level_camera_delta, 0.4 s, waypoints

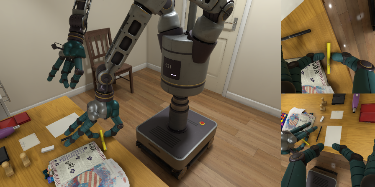R -399 448 854, -13 82 -56, -79 25 56, 29, tips 0 -30 232, 37 164 207, 0 27 234, -37 164 206. L -213 656 655, -17 98 -6, 93 18 33, 24, tips 0 28 207, 37 -164 207, 0 -25 211, -37 -164 207. Camera 1413, -1 52 85, 100 2 0

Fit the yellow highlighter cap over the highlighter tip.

R500500500500500500500t500500500i500500500m500500500r500500500 L503477502500500500501t500500501i500500500m500500500r500500500
